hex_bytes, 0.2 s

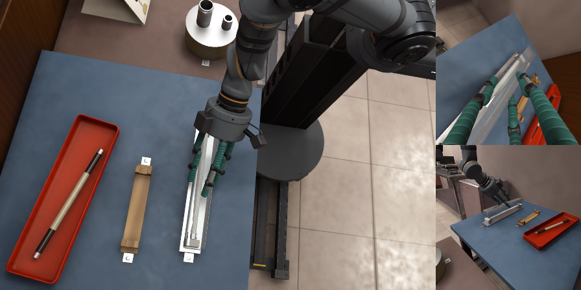R 100 821 205, -18 73 -66, 2 -66 -75, 52. Camera 1754, 15 93 34, 99 -16 0

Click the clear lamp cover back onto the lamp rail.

8127AB8407FC8117EAA08
